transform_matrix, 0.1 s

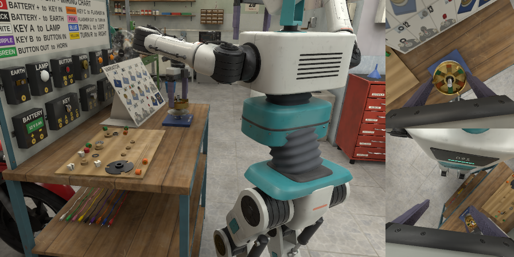R 305 -21 1222, 0 0 -100, 0 100 0, 128. L 531 198 917, 0 0 -100, 55 -84 0, 97. Base. Camera -633 664 1264, 85 -40 -36, -42 -91 1
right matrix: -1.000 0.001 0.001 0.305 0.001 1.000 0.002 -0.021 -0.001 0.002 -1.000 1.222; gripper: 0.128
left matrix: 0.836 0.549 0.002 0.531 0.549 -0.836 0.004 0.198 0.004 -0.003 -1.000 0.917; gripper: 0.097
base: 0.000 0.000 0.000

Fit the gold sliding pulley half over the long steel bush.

right matrix: -1.000 0.001 0.001 0.305 0.001 1.000 0.002 -0.022 -0.001 0.002 -1.000 1.222
left matrix: 0.836 0.549 0.003 0.531 0.549 -0.836 0.004 0.198 0.004 -0.002 -1.000 0.913; gripper: 0.088
